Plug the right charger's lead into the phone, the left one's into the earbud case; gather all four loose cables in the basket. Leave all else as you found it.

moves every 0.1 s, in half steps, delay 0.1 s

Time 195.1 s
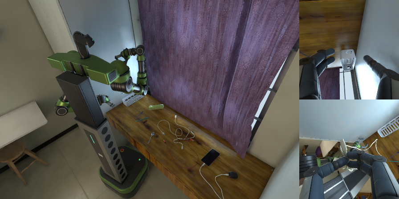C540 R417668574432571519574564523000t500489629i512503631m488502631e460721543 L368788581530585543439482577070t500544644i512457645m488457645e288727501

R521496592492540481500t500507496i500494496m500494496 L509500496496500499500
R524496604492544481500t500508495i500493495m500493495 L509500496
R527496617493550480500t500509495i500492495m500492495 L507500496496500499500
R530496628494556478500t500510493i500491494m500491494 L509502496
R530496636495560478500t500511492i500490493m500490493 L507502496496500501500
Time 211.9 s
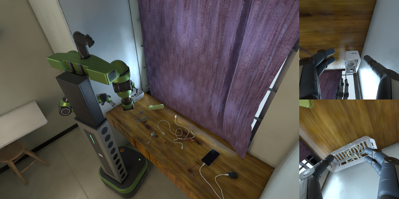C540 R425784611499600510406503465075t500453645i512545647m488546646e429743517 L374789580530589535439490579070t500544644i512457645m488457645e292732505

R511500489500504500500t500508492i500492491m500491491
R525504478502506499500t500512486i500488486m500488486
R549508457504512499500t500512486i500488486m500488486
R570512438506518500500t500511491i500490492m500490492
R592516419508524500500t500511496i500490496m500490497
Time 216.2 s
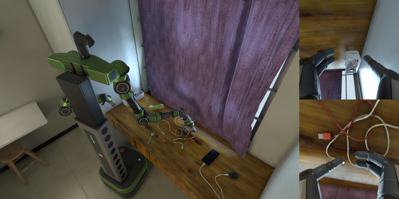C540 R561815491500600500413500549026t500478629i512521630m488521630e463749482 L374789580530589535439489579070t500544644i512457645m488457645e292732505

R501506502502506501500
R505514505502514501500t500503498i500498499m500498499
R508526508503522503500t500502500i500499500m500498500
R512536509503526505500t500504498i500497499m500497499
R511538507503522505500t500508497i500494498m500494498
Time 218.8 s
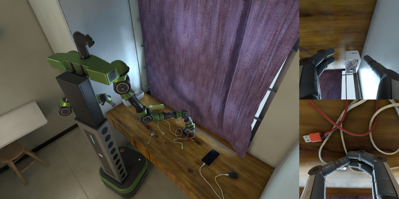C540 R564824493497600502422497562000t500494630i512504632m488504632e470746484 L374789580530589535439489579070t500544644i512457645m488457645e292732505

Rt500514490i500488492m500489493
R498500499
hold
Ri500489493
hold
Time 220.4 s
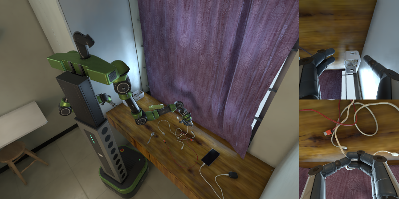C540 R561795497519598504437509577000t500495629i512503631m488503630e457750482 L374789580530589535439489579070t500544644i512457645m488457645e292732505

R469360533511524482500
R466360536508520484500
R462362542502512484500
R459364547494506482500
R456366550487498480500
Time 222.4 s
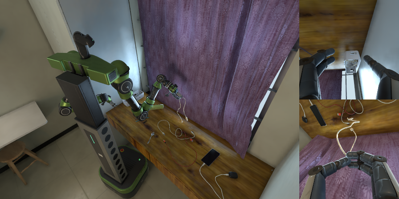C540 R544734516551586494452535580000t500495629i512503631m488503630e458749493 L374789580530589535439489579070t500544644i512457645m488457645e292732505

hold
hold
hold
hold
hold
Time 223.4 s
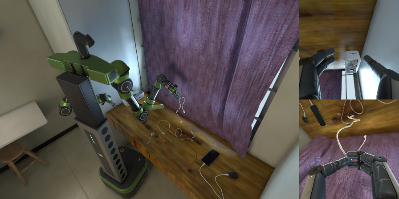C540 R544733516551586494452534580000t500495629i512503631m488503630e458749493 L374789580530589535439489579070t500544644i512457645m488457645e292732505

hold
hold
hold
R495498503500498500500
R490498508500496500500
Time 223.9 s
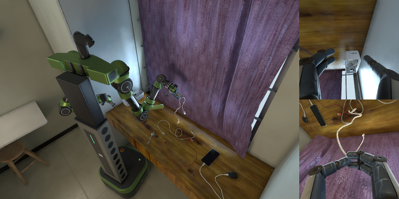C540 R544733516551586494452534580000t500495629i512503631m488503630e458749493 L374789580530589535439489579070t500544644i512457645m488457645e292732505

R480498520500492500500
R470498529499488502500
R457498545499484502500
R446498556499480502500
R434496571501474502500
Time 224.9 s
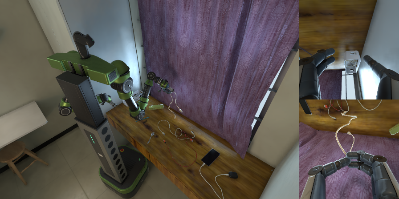C540 R524732539549587508431534564000t500495629i512503630m488503630e450750495 L374789580530589535439489579070t500544644i512457645m488457645e292732505

R393496616513464506500
R393496616517464507500
R393496616522466510500
R393496616526468513500
R395496617529470514500
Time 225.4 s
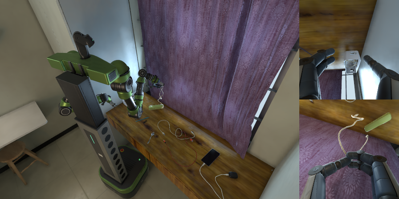C540 R503732564542587527416526547000t500495629i512503631m488503630e446749499 L374789580530589535439489579070t500544644i512457645m488457645e292732505

R395498617533474517500
R395496617536478520500
R395498617538484522500
R395498617537490524500
R395498617536496528500
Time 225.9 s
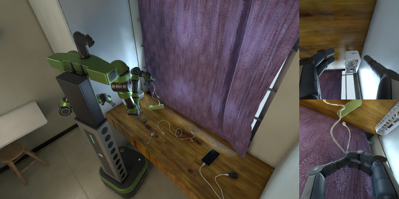C540 R481731589526581552407507535000t500495629i512503631m488503630e442747505 L374789580530589535439489579070t500544644i512457645m488457645e292732505

R394498619537502533500
R394498619536508536500
R397500617535514540500
R398500614532518544500
R405500607528518545500
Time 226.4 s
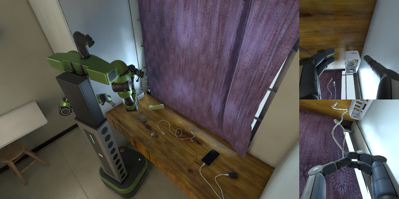C540 R458731614511570571409479535000t500495629i512503631m488503630e438744515 L374789580530589535439489579070t500544644i512457645m488457645e292732505

R412498599524518543500
R424498585520516541500
R435498574517514536500
R447498558515510531500
R459498547512508524500
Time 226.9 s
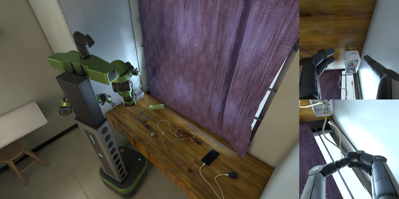C540 R440731635502559581424448540000t500495629i512503631m488503630e433738526 L374789580530589535439490579070t500544644i512457645m488457645e292732505

R473498532508506517500
R482498520505504512500
R491498510
hold
hold
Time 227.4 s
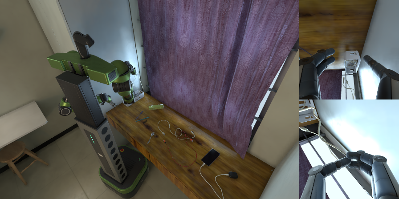C540 R434731643499554584433437539000t500495629i512503631m488503630e432735530 L374789580530589535439490579070t500544644i512457645m488457645e292732505

hold
hold
hold
R501498496
R502498494
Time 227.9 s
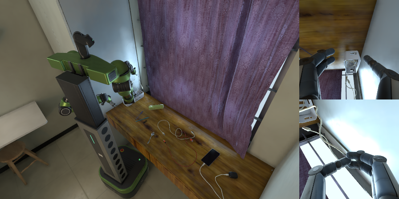C540 R434731643498554584433437539000t500495629i512503631m488503630e432735530 L374789580530589535439490579070t500544644i512457645m488457645e292732505

hold
hold
hold
hold
hold
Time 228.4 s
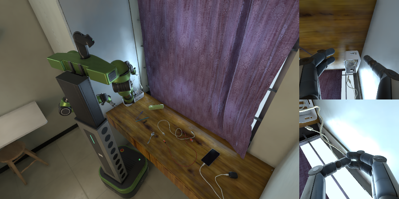C540 R434731642498554584433437539000t500495629i512503631m488503630e432735530 L374789580530589535439490579070t500544644i512457645m488457645e292732505

hold
hold
hold
hold
hold
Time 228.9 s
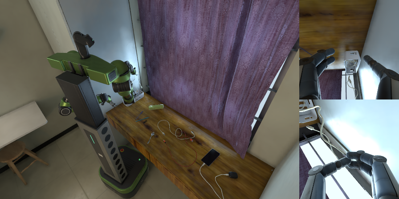C540 R434731642498554584433437539000t500495629i512503631m488503630e432735530 L374789580530589535439490579070t500544644i512457645m488457645e292732505

hold
hold
hold
hold
R499496496
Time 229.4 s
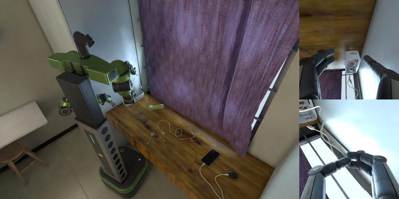C540 R434731642498554584433437539000t500495629i512503631m488503630e432735530 L374789580530589535439490579070t500544644i512457645m488457645e292732505

R497496495
R490496491
R487496488
R481498485
R479496484
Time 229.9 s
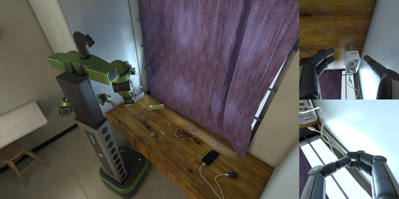C540 R432731641498554584433437539000t500495629i512503631m488503630e431736529 L374789580530589535439490579070t500544644i512457645m488457645e292732505

R477496484
R477496484
R475496483
R477496484
R477502484
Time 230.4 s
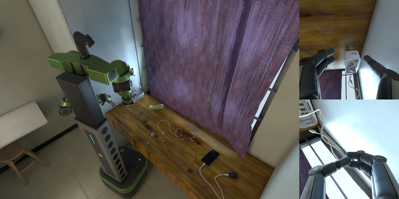C540 R427731639498554584433437539000t500495629i512503631m488503630e429736528 L374789580530589535439490579070t500544644i512457645m488457645e292732505

R479512484
R483534485
R490558489
R494584492495498503500
R496602493490496506500
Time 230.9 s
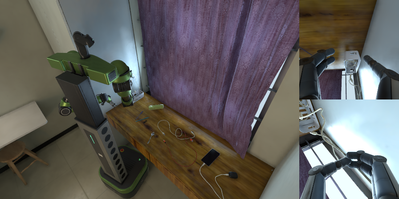C540 R424737637498554584433437539000t500495629i512503631m488503630e428738524 L374789580530589535439490579070t500544644i512457645m488457645e292732505

R494610490481496508500
R490610483476494506500
R482608475467488500500
R472604466464480488500
R467600462460466473500
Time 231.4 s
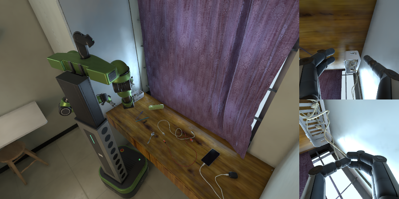C540 R421760634493567574433442546000t500495629i512503631m488503630e430741521 L374789580530589535439490579070t500544644i512457645m488457645e292732505

R465594462459450460500
R468588465461434450500
R472580466462422447500
R473572468465414445500
R476564473466410448500
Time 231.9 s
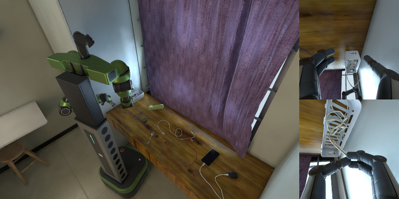C540 R414779627491587549405478523000t500495629i512503631m488503630e426740521 L374789580530589535439490579070t500544644i512457645m488457645e292732505

R478558475466408450500
R481554478463406451500
R482552481462408455500
R487554486463414461500
R496562493468428471500
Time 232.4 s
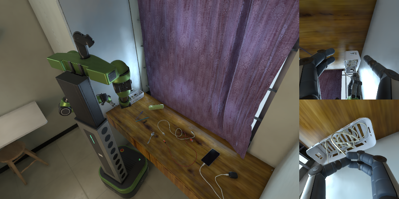C540 R410792622501598521409509460000t500495629i512503631m488502630e423739522 L374789580530589535439490579070t500544644i512457645m488457645e292732505

R506570500477446479500
R514574508485468488500
R518572511
R516564510498494499500
R513554507
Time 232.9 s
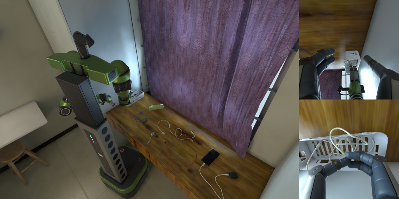C540 R412807623509599507427512433000t500495629i512502631m488502630e421736526 L374789580530589535439489579070t500544644i512457645m488457645e292732505

R509538504
R506524502
hold
hold
R501500498
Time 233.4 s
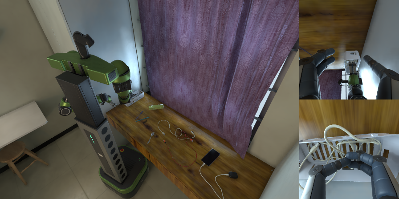C540 R413813624508599508427511433000t500495629i512502631m488502630e421734529 L374789580530589535439490579070t500544644i512457645m488457645e292732505

hold
hold
hold
hold
hold
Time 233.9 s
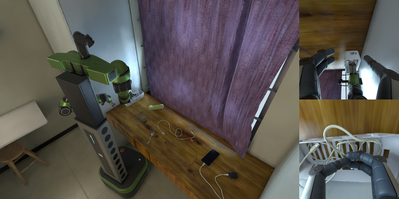C540 R413814624508599508427512433000t500495629i512502631m488502630e421734529 L374789580530589535439490579070t500544644i512457645m488457645e292732505

hold
hold
Rt500509493i500493495m500494496
Rt500495498i500507499m500507499
Rt500480501i500518500m500518501
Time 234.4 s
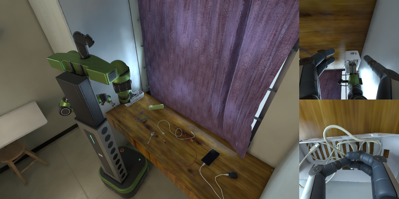C540 R413814624508599508427511433000t500495628i512503630m488503630e421734529 L374789580530589535439490579070t500544644i512457645m488457645e292732505

Rt500475502i500523501m500523501
Rt500479502i500519501m500519501
Ri500514500m500514500
hold
hold
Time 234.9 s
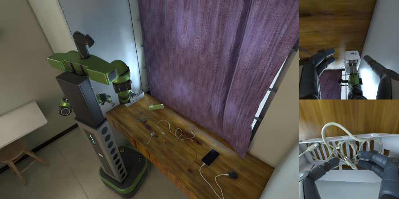C540 R413814624508599508427511433041t500469630i512528631m488528630e421734529 L374789580530589535439490579070t500544644i512457645m488457645e292732505

hold
hold
hold
hold
R501486496
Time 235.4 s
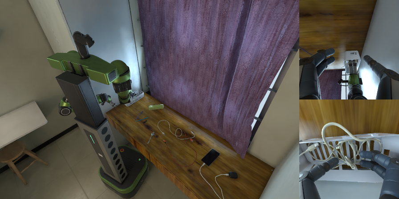C540 R413814624508599508427511433045t500469630i512531630m488531630e421734529 L374789580530589535439490579070t500544644i512457645m488457645e292732505

R500470494
R503442488501506502500
R509418480505512503500
R526398465510524509500
R541390453515536514500
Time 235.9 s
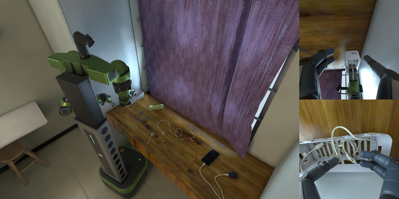C540 R414804622508599509424512436045t500469630i512531630m488531630e422737526 L374789580530589535439490579070t500544644i512457645m488457645e292732505

R554396446520544520500
R558412443519548522500
R552436454516540519500
R538458467509530513500
R522478481
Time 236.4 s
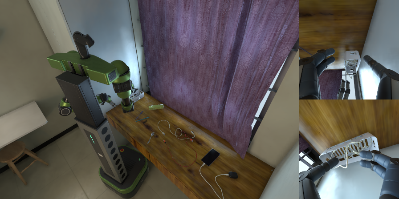C540 R423786613499598521408507461045t500469630i512531630m488531630e429745512 L374789580530589535439490579070t500544644i512457645m488457645e292732505

R509490490501508502500
R503496497
hold
hold
hold
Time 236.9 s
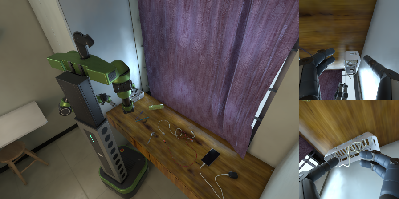C540 R425784611498598522406506466045t500469630i512531630m488531630e430745510 L374789580530589535439490579070t500544644i512457645m488457645e292732505

hold
hold
hold
hold
hold
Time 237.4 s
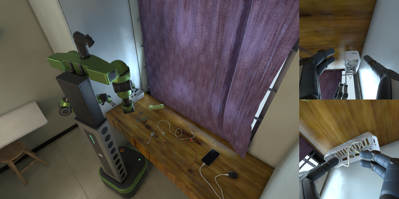C540 R425784611498598522406506466045t500469630i512531630m488531630e430745511 L374789580530589535439490579070t500544644i512457645m488457645e292732505

hold
R506500502508506502500t500504500i500496500m500496500
R512502503515516504500t500505500i500495500m500495500
R525506492521532508500t500505500i500495500m500495500
R539510477526546511500t500505500i500495500m500495500
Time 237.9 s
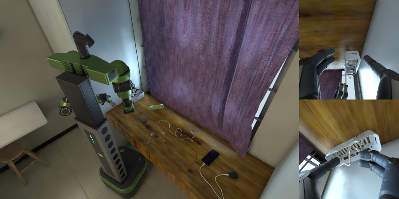C540 R426784612498596527404506471037t500472630i512527630m488527630e430746510 L374789580530589535439490579070t500544644i512457645m488457645e292732505

R552514458529562516500t500505500i500495500m500495500
R562516444532572521500t500501499i500499500m500499500
R568516437532576527500t500506498i500496499m500496499
R573518435534578530500t500503499i500498500m500499500
R574518433533576533500t500507497i500495498m500495498
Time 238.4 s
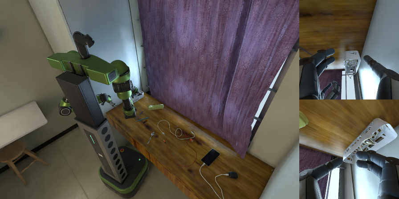C540 R438787603502588547402494517026t500479628i512522630m488522630e434749498 L374789580530589535439490579070t500544644i512457645m488457645e292732505

R574518433534576536500t500498502i500500501m500500501
R574516433533572540500t500497502
R574516433531572541500
R571514436524570542500
R566514439517570544500
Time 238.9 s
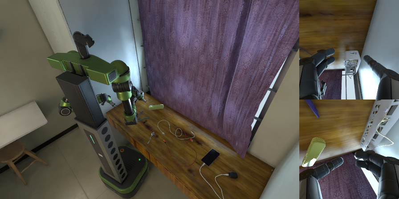C540 R453790590509577563429461558026t500478630i512521631m488521631e438752481 L374789580530589535439490579070t500544644i512457645m488457645e292732505

R562510444509570544500
R559510449503572544500
R558506451499572543500
R556508451497572543500
R556506451498574541500
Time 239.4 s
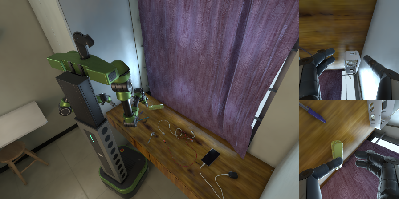C540 R466793579518577561481442579026t500478630i512521631m488521631e438752475 L374789580530589535439489579070t500544644i512457645m488457645e292732505

R556506451498574539500
R555506448501576535500
R556506446501576533500
R556506444502578532500
R556506444503578530500
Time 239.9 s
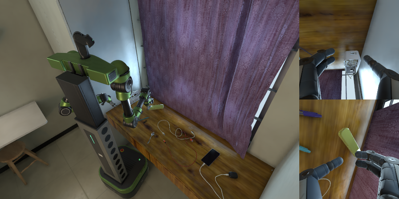C540 R477794568526583549539444573026t500478630i512521631m488521631e438752475 L374789580530589535439489579070t500544644i512457645m488457645e292732505

R557508443503580528500
R557508443505580526500
R555508440506582522500
R555508440507582520500
R554508438508582517500
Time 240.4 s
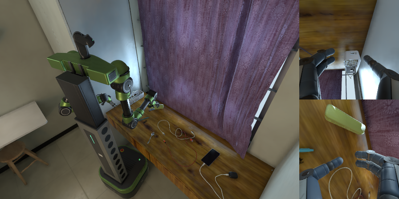C540 R489796556534587535582454535026t500478630i512521631m488521631e436752474 L374789580530589535439489579070t500544644i512457645m488457645e292732505

R554506438509582515500
R552506437509584513500
R552506437512584509500
R552508437513584507500
R550510435513584506500
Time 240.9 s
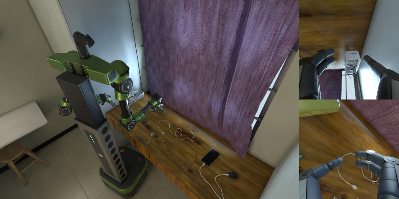C540 R501798543541589518591463479026t500478630i512521631m488521631e433752471 L374789580530589535439489579070t500544644i512457645m488457645e292732505

R548512434516582508500
R548516434520582509500
R546520434523582514500
R546524436526582517500
R544526435528582520500
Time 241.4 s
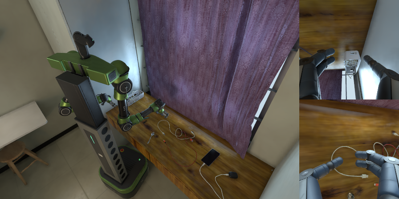C540 R511801529540591505564476427026t500478630i512521631m488521631e427751469 L374789580530589535439489579070t500544644i512457645m488457645e292732505

R542528435527582522500
R542528435525582521500
R540528434523582523500
R540528436521584522500
R538528435519586524500
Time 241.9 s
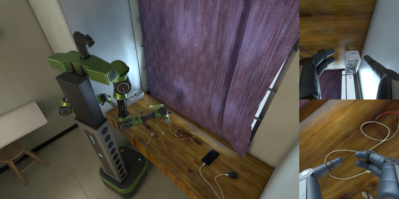C540 R519807516527596503514499401026t500478630i512521631m488521631e424751472 L374789580530589535439489579070t500544644i512457645m488457645e292732505

R535530437514586524500
R533530436512584524500
R528526441508578523500
R522522450506568522500
R513514466502546515500
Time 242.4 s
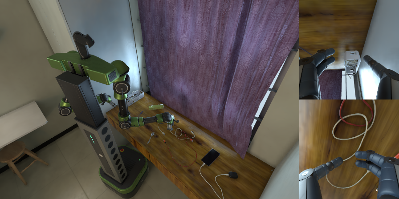C540 R525813503511599502455506411026t500478630i512521631m488521631e426751475 L374789580530589535439489579070t500544644i512457645m488457645e292732505

hold
R502502494499510502500
hold
hold
hold
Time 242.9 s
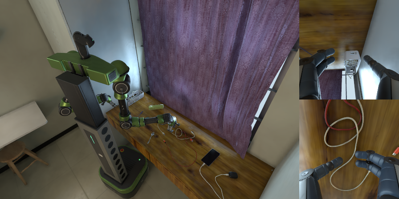C540 R527814500506600501441504419026t500478630i512521631m488521631e428751476 L374789580530589535439489579070t500544644i512457645m488457645e292732505

R494502492498506506500
R487504486499512512500
R489504487499512512500
R492502492
R497500497
hold
